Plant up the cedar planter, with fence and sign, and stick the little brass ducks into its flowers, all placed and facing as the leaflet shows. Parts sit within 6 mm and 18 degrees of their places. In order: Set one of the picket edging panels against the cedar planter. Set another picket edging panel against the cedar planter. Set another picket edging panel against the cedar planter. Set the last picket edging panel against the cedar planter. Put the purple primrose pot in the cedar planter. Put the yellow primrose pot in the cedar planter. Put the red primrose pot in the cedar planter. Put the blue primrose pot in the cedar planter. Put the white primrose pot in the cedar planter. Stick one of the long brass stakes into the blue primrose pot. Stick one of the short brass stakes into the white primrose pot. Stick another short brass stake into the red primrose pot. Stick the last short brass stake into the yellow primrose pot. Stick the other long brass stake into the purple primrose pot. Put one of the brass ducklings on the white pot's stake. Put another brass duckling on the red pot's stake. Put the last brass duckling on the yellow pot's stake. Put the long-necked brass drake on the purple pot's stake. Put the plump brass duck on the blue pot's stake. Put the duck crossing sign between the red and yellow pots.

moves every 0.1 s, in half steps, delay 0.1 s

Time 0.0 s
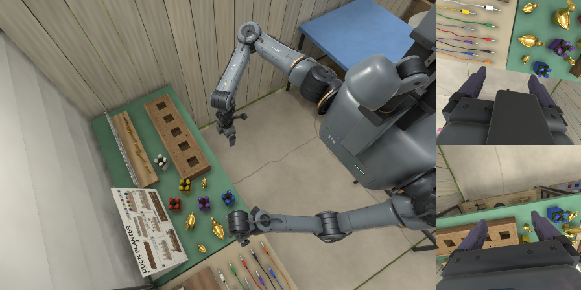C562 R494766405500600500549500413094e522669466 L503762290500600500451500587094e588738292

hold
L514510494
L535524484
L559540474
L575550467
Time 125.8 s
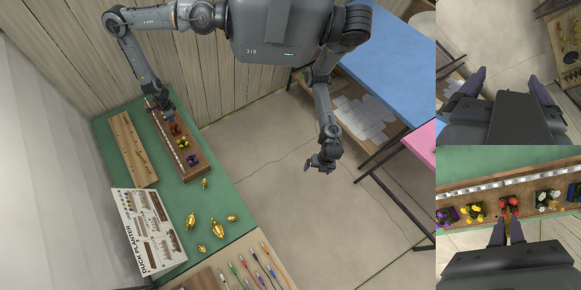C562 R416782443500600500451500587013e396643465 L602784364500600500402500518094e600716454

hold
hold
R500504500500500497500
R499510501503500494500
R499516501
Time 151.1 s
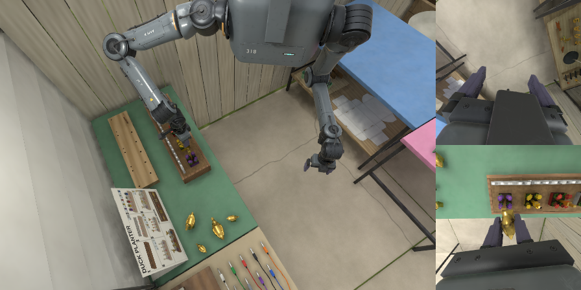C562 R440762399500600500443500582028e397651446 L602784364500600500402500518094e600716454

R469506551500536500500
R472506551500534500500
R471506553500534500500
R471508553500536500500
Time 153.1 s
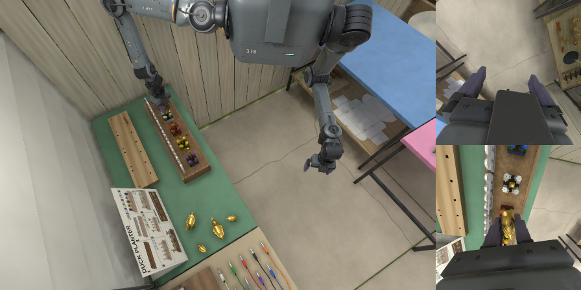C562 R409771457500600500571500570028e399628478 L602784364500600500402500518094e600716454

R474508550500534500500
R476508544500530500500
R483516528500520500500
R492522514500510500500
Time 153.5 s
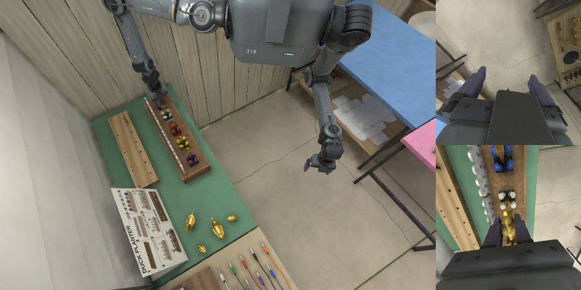C562 R403773468500600500586500551028e399629478 L602784364500600500402500518094e600716454

R499518504
R499510501
R500504500
hold
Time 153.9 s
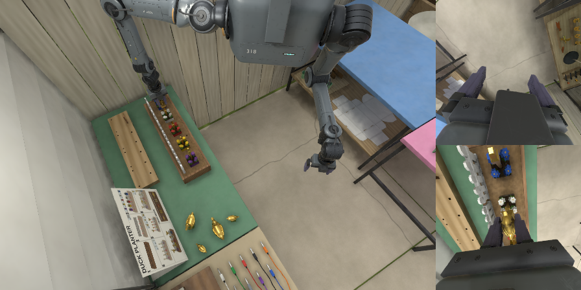C562 R402776469500600500587500549028e398631476 L602784364500600500402500518094e600716454

R500500500
hold
R500502500
R500510497
R500520497501502501500
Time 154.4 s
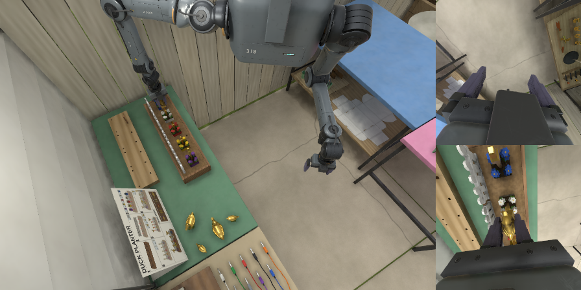C562 R402777469500600500587500549028e398632475 L602784364500600500402500518094e600716454

R500522497
R500518500
R499518501
R500520503
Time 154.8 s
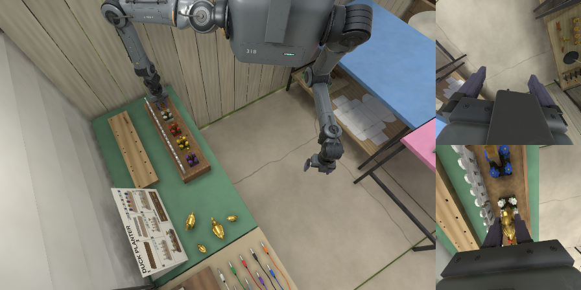C562 R402782468500600501588500548028e397637472 L602784364500600500402500518094e600716454

R503514500
hold
R500502500
hold
R500502500500500500520
hold
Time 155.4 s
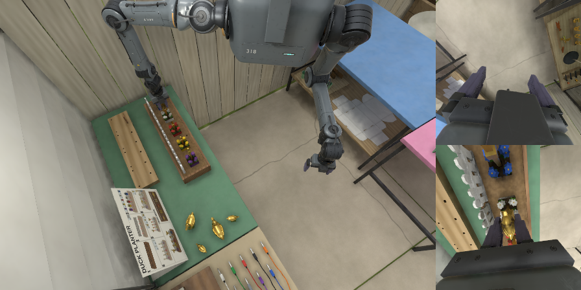C562 R402784469499600501588500548028e397638471 L602784364500600500402500518094e600716454

hold
hold
hold
hold
R500496500
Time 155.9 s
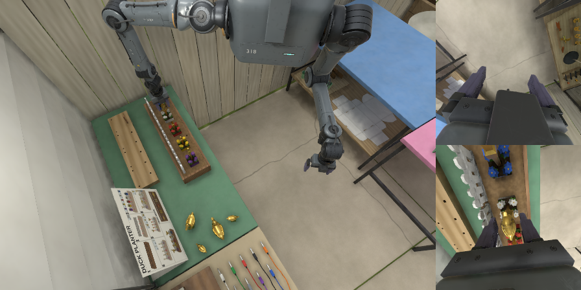C562 R402784468500600501588500548048e397639471 L602784364500600500402500518094e600716454

R500478500
R500458500
R500440500
R500432500
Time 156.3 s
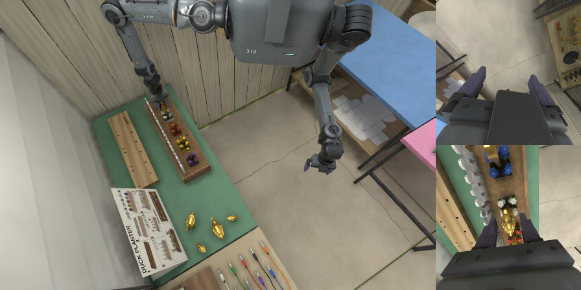C562 R402777469499600501588500548048e398630476 L602784364500600500402500518094e600716454

R499442499e513444527
R499460499e510464515
R500480500
hold
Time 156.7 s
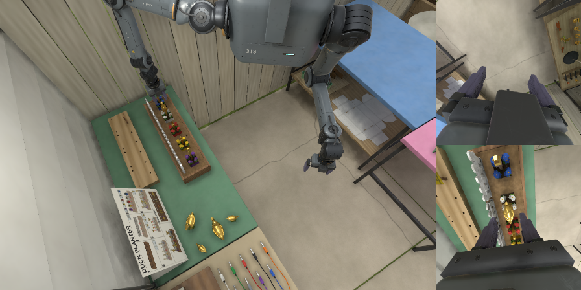C562 R402766468499600501588500548048e400621481 L602784364500600500402500518094e600716454

R500500500
hold
B501501500
B506503504
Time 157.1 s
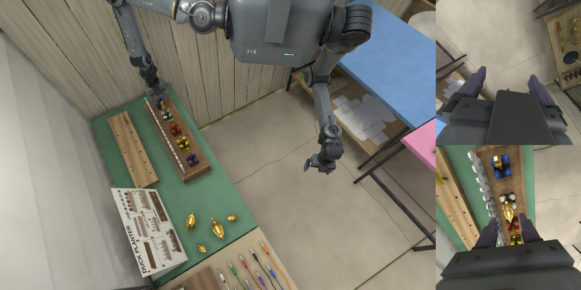C562 R402766468499600501588500548048e401621481 L602784364500600500402500518094e600716453

B515507512
B524514521
B531522529
B538528535
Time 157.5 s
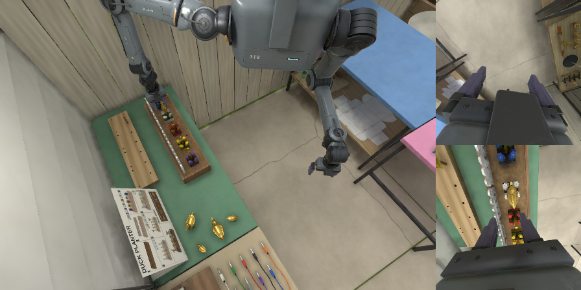C562 R406766450499600500585500553048e403621462 L611784357500600500401500512094e604716447

B544532540
B549534544
B553534547
B555533547
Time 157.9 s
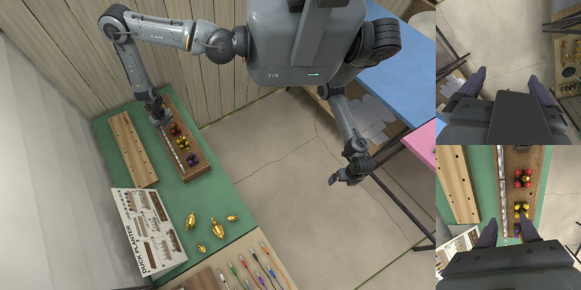C562 R419766408500600500577500564048e414621420 L635784344500600500400500499094e615716431

B554530546
B551527543
B546524538
B539521532
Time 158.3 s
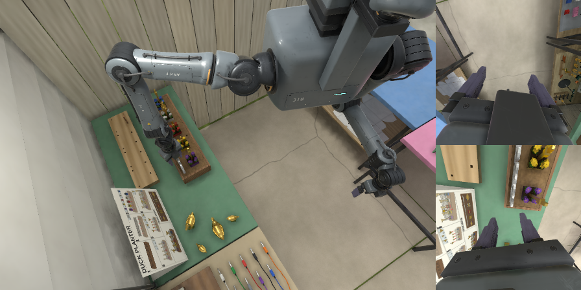C562 R434766367499600500568500574048e429621378 L657784332500600500401500486094e626716416

B531517526
B522511518
B511505509
hold
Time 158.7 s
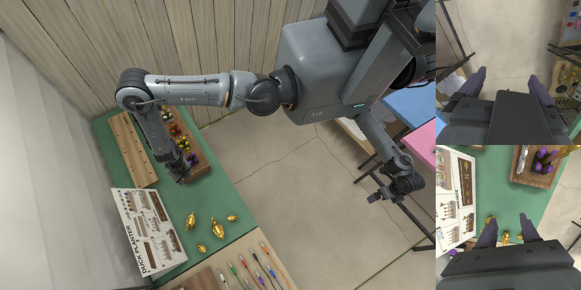C562 R443766349499600500563500577048e437621361 L668784327500600500402500480094e632716410

hold
hold
hold
hold
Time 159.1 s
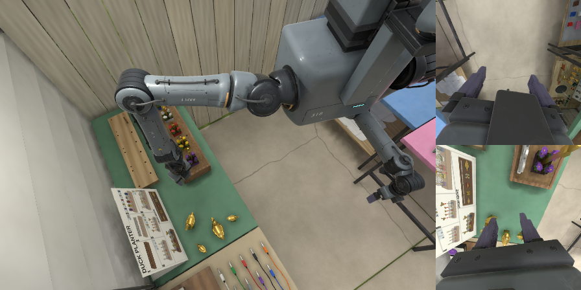C562 R443766350499600500563500577048e436621361 L667784328500600500402500480094e632716410

hold
R515498490500494500506
R534500477500484500500
R553524463500476500500
R566550455500470500500
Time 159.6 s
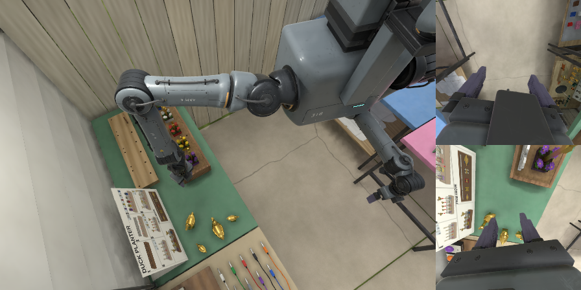C562 R448766347499600500557500582049e436625358 L667784328500600500402500480094e632716410

R576562451500468500500
R574562452500468500500
R573562451500466500500
R573562451500466500500
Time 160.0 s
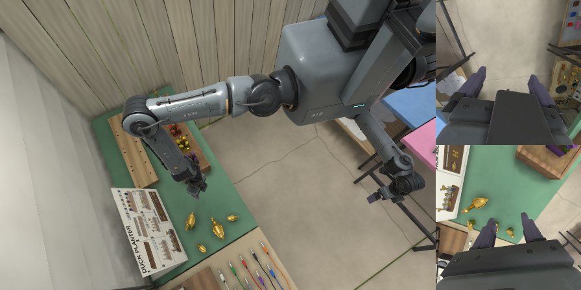C562 R464780336499600500535500594054e438642346 L667784328500600500402500480094e632716410

R573562451500468500500
R572562452500468500500
R573562451500466500500
R572562452500468500500e550572443
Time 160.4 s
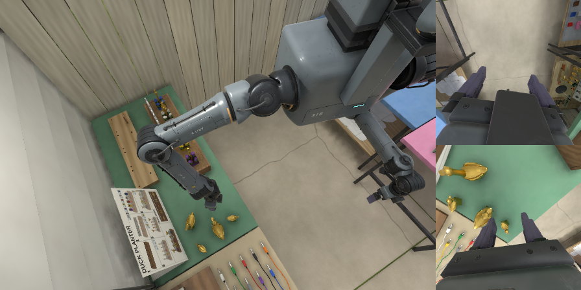C562 R480794325499600500510500600054e446660333 L667784328500600500402500480094e632716410

R565564457500472500500e555568447
R555562464500476500500e553562457
R534550480500484500500e541546473
R513536490
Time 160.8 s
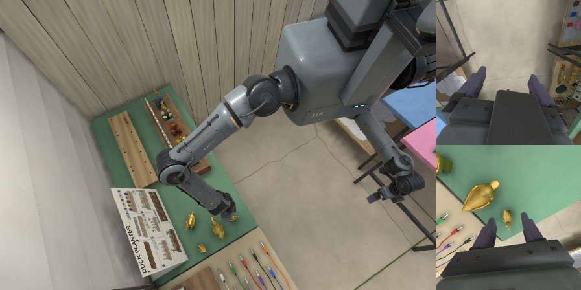C562 R493808316500600500489500599054e457673323 L667784328500600500402500480094e632716410

R500522497
R500510500
R501504501
hold
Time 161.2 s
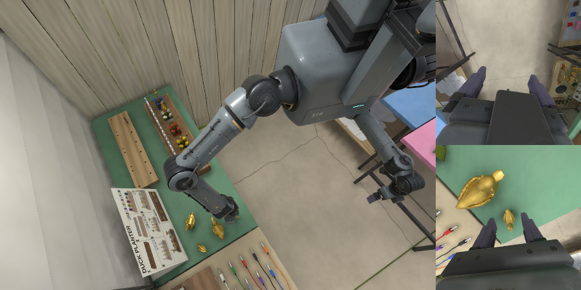C562 R494812315500600500488500599054e459675323 L667784328500600500402500480094e632716410

R500500500
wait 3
R499500501
hold
hold
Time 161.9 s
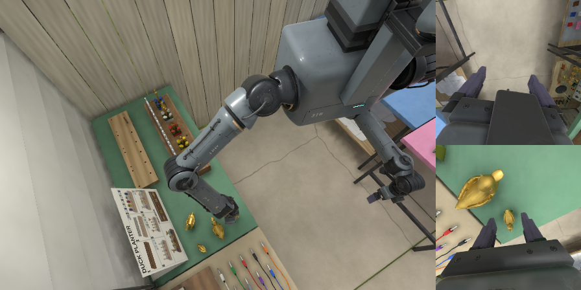C562 R494812315500600500488500599054e458675323 L667784328500600500402500480094e632716410

hold
R516512501
R528528502501498499500
R528542502
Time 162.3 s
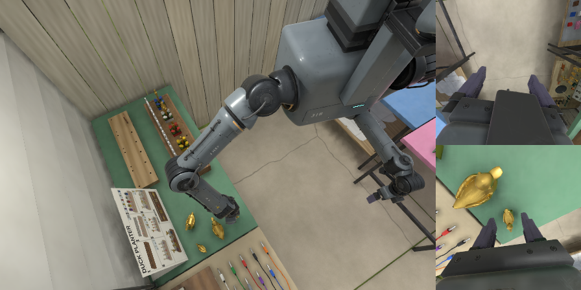C562 R497815316500600501488499599054e461678322 L667784328500600500402500480094e632716410

R514550500499500499460
R504544501499500499460
R501530501500500500460
R500516500
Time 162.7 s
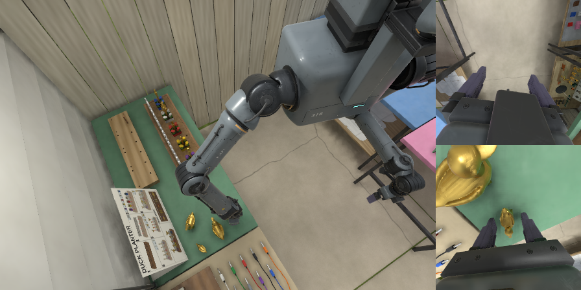C562 R499824316501600500487500599046e467686322 L667784328500600500402500480094e632716410

R501504499500500500460
R500500500500500500468
hold
hold
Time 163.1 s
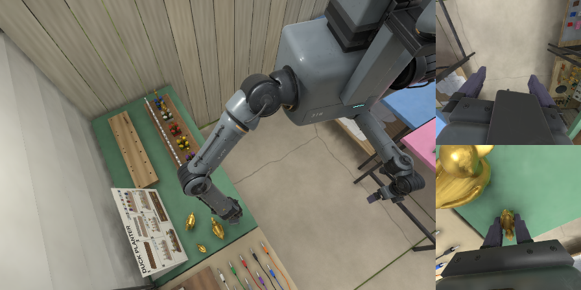C562 R499825316500600500488500599028e468686322 L667784328500600500402500480094e632716410

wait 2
R499472501
R494446509500496500500
R475436531500486500500
R458438560500474500500e446442518
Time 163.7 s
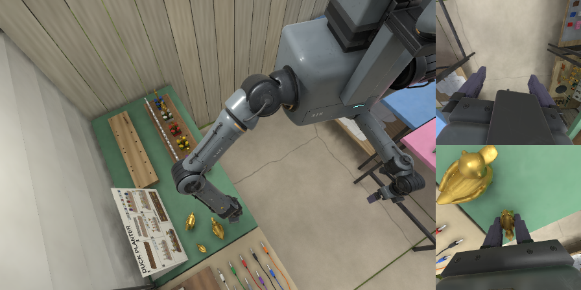C562 R497816319500600500483500599028e460679324 L667784328500600500402500480094e632716410

R451440573500468500500
R453442571500468500500
R453442574500468500500
R451440576501468499500
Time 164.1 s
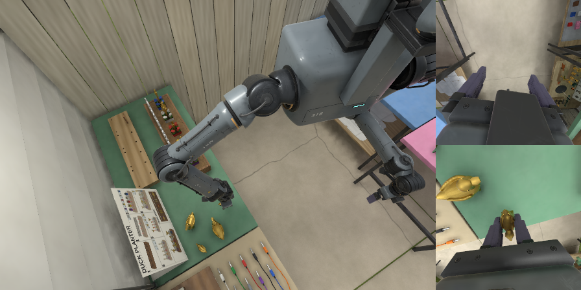C562 R486802335500600500459500591028e449665331 L667784328500600500402500480094e632716410

R451442573501468499500
R451442573500470500500
R453442574500470500500
R451440573499468499500
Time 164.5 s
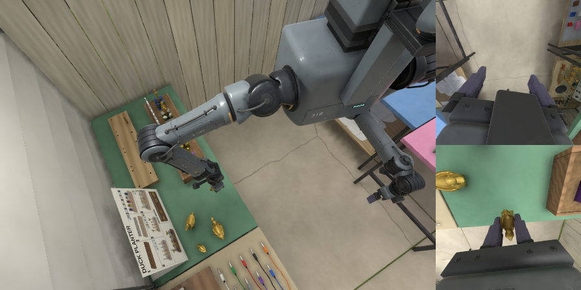C562 R476789352500600501439499579028e440651342 L667784328500600500402500480094e632716410

R451442573499468499500
R450442574500468500500
R451442573500468500500
R451442573500468500500e495442526 Le499500499
